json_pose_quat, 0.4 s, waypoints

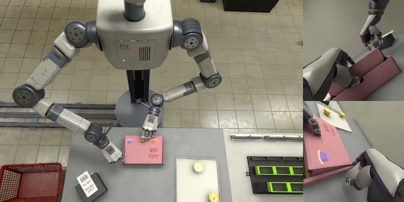R 496 -110 883, 13 12 -98, 73 66 17, 25, tips 15 19 124, 15 74 125, 6 44 74, -10 40 66, -21 39 59. L 402 23 883, 65 -25 -72, -69 21 -69, 21, tips 15 -22 124, 15 -73 125, 6 -44 71, -10 -40 63, -22 -39 57. Base. Camera 635 17 1987, -38 5 -92, 4 100 4
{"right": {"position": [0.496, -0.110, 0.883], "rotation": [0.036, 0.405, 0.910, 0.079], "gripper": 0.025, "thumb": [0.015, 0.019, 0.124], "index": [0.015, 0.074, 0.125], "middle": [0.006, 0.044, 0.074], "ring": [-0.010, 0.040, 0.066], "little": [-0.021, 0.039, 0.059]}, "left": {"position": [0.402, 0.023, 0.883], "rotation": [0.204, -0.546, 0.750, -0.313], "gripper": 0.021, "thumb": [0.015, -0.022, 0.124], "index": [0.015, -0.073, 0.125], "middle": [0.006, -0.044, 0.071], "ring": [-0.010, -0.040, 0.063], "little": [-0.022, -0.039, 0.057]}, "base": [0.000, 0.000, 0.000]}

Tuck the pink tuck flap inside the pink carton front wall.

{"right": {"position": [0.496, -0.109, 0.882], "rotation": [0.036, 0.405, 0.910, 0.080], "thumb": [0.015, 0.019, 0.125], "ring": [-0.010, 0.040, 0.067], "little": [-0.021, 0.039, 0.060]}, "left": {"position": [0.399, 0.023, 0.881], "rotation": [0.171, -0.571, 0.758, -0.264], "gripper": 0.007, "thumb": [0.015, -0.023, 0.124], "index": [0.015, -0.071, 0.125], "little": [-0.021, -0.039, 0.057]}}
